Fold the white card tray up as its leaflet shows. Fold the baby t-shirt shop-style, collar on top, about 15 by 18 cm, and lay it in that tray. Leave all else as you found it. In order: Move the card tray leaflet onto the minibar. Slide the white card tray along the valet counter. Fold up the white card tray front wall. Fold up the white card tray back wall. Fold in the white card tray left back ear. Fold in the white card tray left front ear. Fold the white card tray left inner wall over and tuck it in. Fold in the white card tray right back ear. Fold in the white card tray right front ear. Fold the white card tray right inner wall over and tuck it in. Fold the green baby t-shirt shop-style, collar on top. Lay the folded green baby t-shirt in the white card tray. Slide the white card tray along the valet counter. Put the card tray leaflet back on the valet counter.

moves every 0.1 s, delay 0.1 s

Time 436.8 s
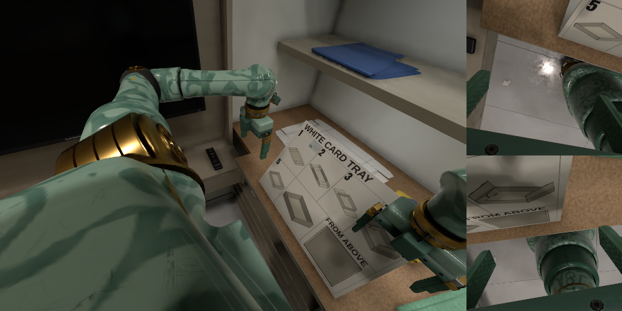C546 R568601283500600500557500418110e600539217 L501606360500600500557500418110e431550346 E556546

E359497
E343497
E330497
E322497
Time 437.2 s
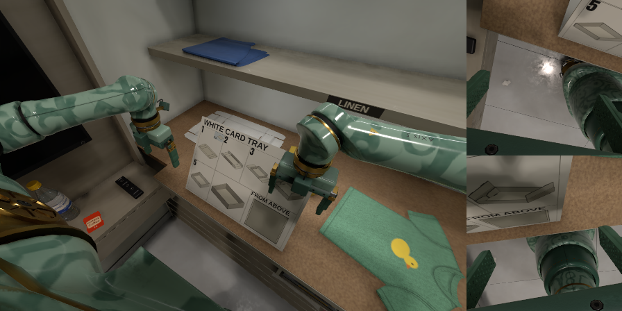C545 R521602313500600500595500468110e586540279 L421606335500600500595500468110e373550281 E519545

E318496
E319496
E324496
E333497
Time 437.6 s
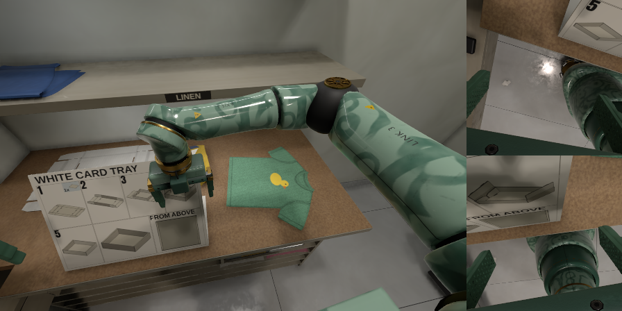C544 R454602303500600500590500544110e523540324 L367607248500600500590500544110e371550176 E474544

E347497
E364498
E385498
E409498
